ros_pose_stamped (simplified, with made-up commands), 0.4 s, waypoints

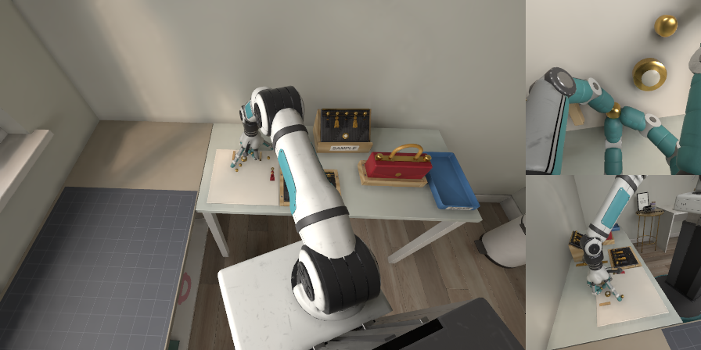R 711 -40 10, 0 0 -100, 100 5 0, 11, tips 0 -13 132, 109 -35 133, 8 11 132, -8 11 132, -110 -36 132. Camera 11 162 924, 52 -19 -83, -34 -94 0
pose: {position: {x: 0.7115, y: -0.0396, z: 0.0104}, orientation: {x: 0.689, y: 0.724, z: 0.002, w: 0.000}}
gripper: {position: 0.0110}
thumb: {thumb_x: 0.0000, thumb_y: -0.0133, thumb_z: 0.1319}
index: {index_x: 0.1093, index_y: -0.0355, index_z: 0.1325}
middle: {middle_x: 0.0082, middle_y: 0.0111, middle_z: 0.1321}
ring: {ring_x: -0.0079, ring_y: 0.0108, ring_z: 0.1322}
little: {little_x: -0.1095, little_y: -0.0355, little_z: 0.1322}

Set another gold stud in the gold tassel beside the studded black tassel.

pose: {position: {x: 0.6935, y: -0.0548, z: 0.0556}, orientation: {x: 0.655, y: 0.755, z: 0.001, w: 0.001}}
gripper: {position: 0.0081}
thumb: {thumb_x: 0.0000, thumb_y: -0.0120, thumb_z: 0.1309}
index: {index_x: 0.1055, index_y: -0.0344, index_z: 0.1350}
middle: {middle_x: 0.0073, middle_y: 0.0102, middle_z: 0.1312}
ring: {ring_x: -0.0070, ring_y: 0.0099, ring_z: 0.1312}
little: {little_x: -0.1043, little_y: -0.0335, little_z: 0.1367}
